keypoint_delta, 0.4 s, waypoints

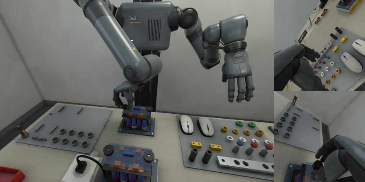R -61 333 425, 0 100 0, -85 0 53, 32, tips 17 22 124, 26 70 125, 6 71 125, -13 41 66. L 355 244 410, 28 96 10, 21 -16 96, 96, tips 17 13 122, 29 -106 123, 6 -107 125, -18 -107 121. Base. Camera 1190, -1 52 85, 100 2 0

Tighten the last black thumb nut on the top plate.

R501500500490500507510500494t500506500i499494500m500494500r500500500 L500500500
